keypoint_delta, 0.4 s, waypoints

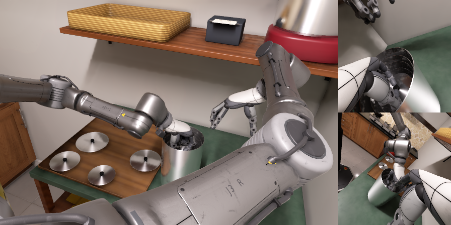R 223 434 619, 0 100 -1, -93 0 38, 104, tips 9 -10 133, 25 113 135, 6 113 135, -12 113 131. L 73 589 681, 3 100 1, -94 3 -35, 2, tips 18 -38 122, 20 -63 123, 7 -48 67, -11 -47 60. Base. Camera 733, 3 52 85, 100 -5 0

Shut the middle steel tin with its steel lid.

R500500500496500502504500498t500500500i500499500m501500500r500501500 L500503500496500499504500502t500503500i500498500m500501500r500500500 B500500500
